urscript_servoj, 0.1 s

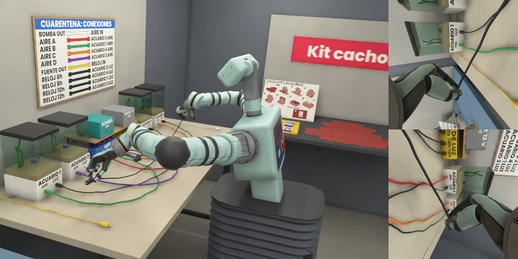R joints 62 88 -44 122 75 -113 70, 525 -424 961, 1 -70 -71, 100 1 1, 0, tips 13 31 104, 13 47 105, 6 37 57. L joints 80 95 -68 123 74 -103 71, 521 439 961, 0 71 -71, -100 0 0, 0, tips 13 -31 104, 13 -47 105, 6 -37 57. Torso joints 164. Base. Camera -127 1368 1501, 30 -91 -30, -94 -33 7
servoj([1.0817, 1.5312, -0.7604, 2.1331, 1.3132, -1.9731, 1.2303]) # right
rq_move(255) # right
set_thumb([0.013, 0.031, 0.104]) # right
set_index([0.013, 0.047, 0.105]) # right
set_middle([0.006, 0.037, 0.057]) # right
servoj([1.4036, 1.6522, -1.1787, 2.1405, 1.2868, -1.7936, 1.2417]) # left
rq_move(255) # left
set_thumb([0.013, -0.031, 0.104]) # left
set_index([0.013, -0.047, 0.105]) # left
set_middle([0.006, -0.037, 0.057]) # left
set_torso([0.164])
set_base([0.000, 0.000, 0.0000])

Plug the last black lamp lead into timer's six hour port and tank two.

servoj([1.1169, 1.4304, -0.7907, 2.0823, 1.2938, -2.0371, 1.2538]) # right
set_thumb([0.013, 0.034, 0.103]) # right
set_index([0.013, 0.044, 0.104]) # right
set_middle([0.005, 0.037, 0.056]) # right
servoj([1.4133, 1.5564, -1.1871, 2.0971, 1.2876, -1.8572, 1.2882]) # left
set_thumb([0.013, -0.034, 0.103]) # left
set_index([0.014, -0.044, 0.104]) # left
